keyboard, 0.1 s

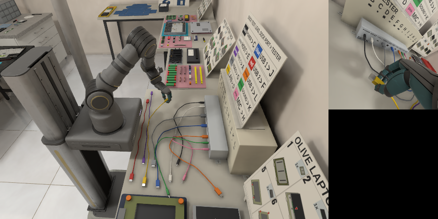R -24 705 859, 3 100 4, 69 1 -72, 9, tips 12 28 104, 20 49 106, 5 50 105. Base. Camera 776, -4 67 74, 100 5 0

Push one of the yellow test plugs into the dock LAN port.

> d9 r2 s7 e5 x9
